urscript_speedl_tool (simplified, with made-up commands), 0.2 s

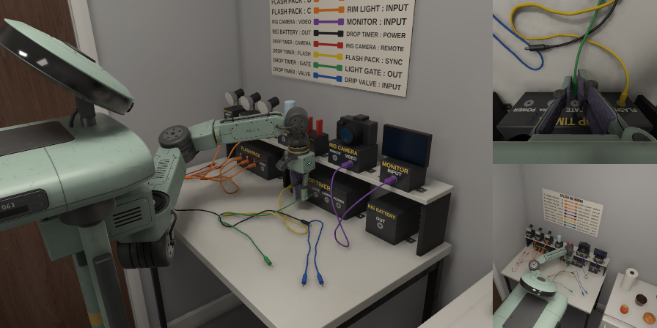R 145 567 1126, 6 100 4, -56 0 83, 9. Base. Camera 630, -2 37 93, 100 6 0

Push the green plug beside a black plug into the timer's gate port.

speedl(in_tool([-0.029, 0.005, 0.018, 0.00, 0.00, 0.00]), a=5)
rq_move(255)
set_base([0.000, 0.000, 0.00])
